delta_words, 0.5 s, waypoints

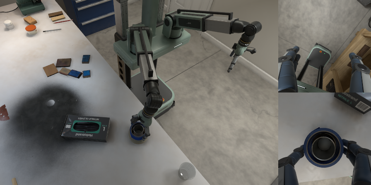R 18 887 378, -27 95 -15, -50 0 87, 89, tips 0 -56 145, 12 50 147, -12 50 147. L 604 775 792, 0 100 0, -45 0 -90, 126, tips 0 75 145, 12 -74 147, -12 -74 147. Camera 1848, 2 82 58, 100 -2 0

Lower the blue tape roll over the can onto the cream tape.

R down 8 close 15t500510502i500493501m500494501 L right 0
